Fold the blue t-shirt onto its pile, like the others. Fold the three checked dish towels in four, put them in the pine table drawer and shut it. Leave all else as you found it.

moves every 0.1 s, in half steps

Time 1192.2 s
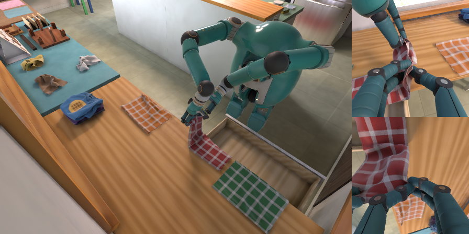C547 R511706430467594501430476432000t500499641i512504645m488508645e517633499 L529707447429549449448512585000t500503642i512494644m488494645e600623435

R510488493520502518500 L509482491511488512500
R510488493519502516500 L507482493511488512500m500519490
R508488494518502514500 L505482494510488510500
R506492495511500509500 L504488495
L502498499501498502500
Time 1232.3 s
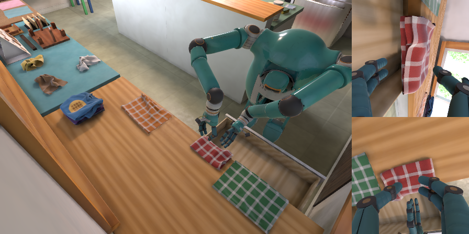C547 R534713414492598483452511587030t500476646i512523647m488523647e526640494 L564746424432546443465411471086t500552646i512449647m488449647e621662412

R483494542496522491500e481488546 L474514491
R485496540494522492500 L476512487t500503500i500497500m500497500
R485496540495522494500 L478508486
R485498538497522492500 L481504487m500498500
R486500535500522493500 L482500488t500501500i500499500
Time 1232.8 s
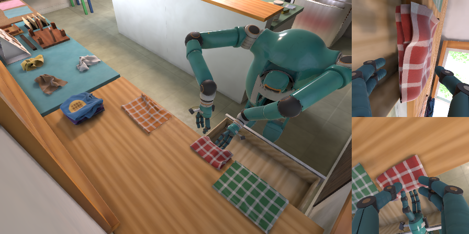C547 R530712425495598480473518595030t500476646i512523647m488523647e521638507 L558748421432546443465411471093t500556646i512446647m488446647e621664413

R487502534500522493500 L483500487i500499500
R487500534500522493500 L483500487
R487500534500522493500 L483500487e496496505
R486500532500522493500 L486500488t500501500i500499500m500499500
R488500531500522493500 L486500488
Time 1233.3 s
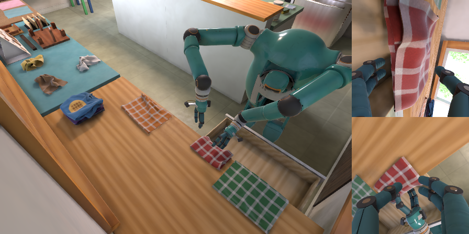C547 R527712434498598480494520598030t500476646i512523647m488523647e520637516 L554748417432545443465411471094t500556646i512445647m488445647e621663414

R489502533500522493500 L487502489
R488500531500522493500 L487500489
R489500530500520493500 L489500491
R493500517499512496500 L493500493
hold
